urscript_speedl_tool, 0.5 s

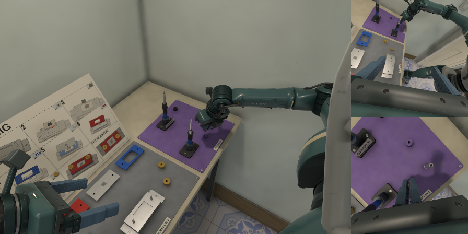R 120 635 615, -13 95 28, 90 -1 43, 5. L -160 411 212, 66 55 51, 73 -31 -60, 110. Base. Camera 693, 0 69 73, 100 0 0

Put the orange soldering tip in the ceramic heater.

speedl(in_tool([0.023, -0.070, -0.155, 0.00, 0.00, 0.00]), a=5) # right
rq_move(254) # right
speedl(in_tool([0.000, 0.000, 0.000, 0.00, 0.00, 0.00]), a=5) # left
rq_move(0) # left
set_base([0.000, 0.000, 0.000])
